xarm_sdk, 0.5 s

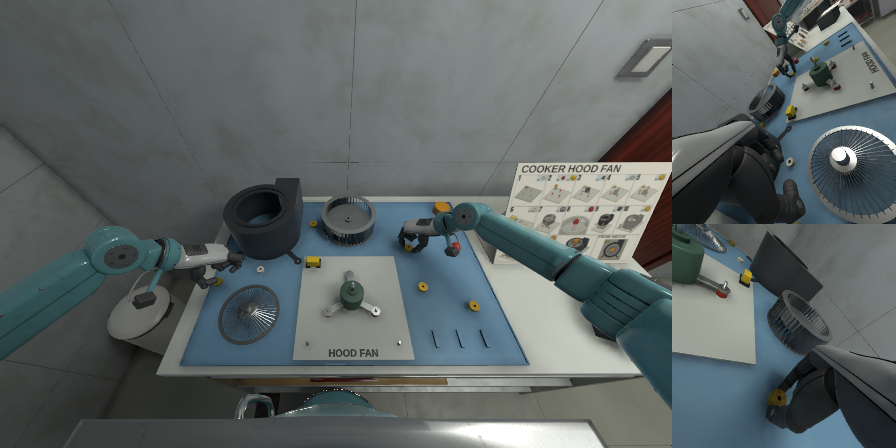R 546 -231 823, -1 0 -100, 62 78 -1, 10, tips 15 29 124, 15 64 125, 6 44 73. L 398 274 903, 0 0 -100, -63 78 0, 16, tips 17 -25 107, 17 -69 108, 6 -44 74. Base. Head 0 49. Camera 132 0 1404, 66 0 -75, 0 -100 0
right.set_servo_cartesian([545.7, -230.8, 823.2, -179.7, -0.2, 141.6])
right.set_gripper_position(90)
right.move_thumb(15.2, 28.6, 124.3)
right.move_index(15.1, 63.9, 125.5)
right.move_middle(6.5, 43.6, 73.1)
left.set_servo_cartesian([398.3, 273.5, 902.8, -179.9, -0.2, -141.0])
left.set_gripper_position(145)
left.move_thumb(17.2, -24.8, 106.9)
left.move_index(17.1, -68.7, 107.9)
left.move_middle(6.3, -43.7, 74.0)
base.move(0.0, 0.0, 0.0)
head.move(0.0, 48.7)

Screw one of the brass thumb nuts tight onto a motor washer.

right.set_servo_cartesian([515.7, -193.6, 880.6, -179.7, -0.1, 141.6])
right.set_gripper_position(0)
right.move_thumb(16.0, 40.1, 121.4)
right.move_index(17.4, 51.5, 121.3)
right.move_middle(6.5, 43.7, 67.2)
left.move_thumb(16.5, -25.4, 106.8)
left.move_index(17.1, -68.8, 107.9)
left.move_middle(6.4, -43.5, 73.2)
base.move(-0.1, 0.1, 0.0)
head.move(-0.2, 48.8)
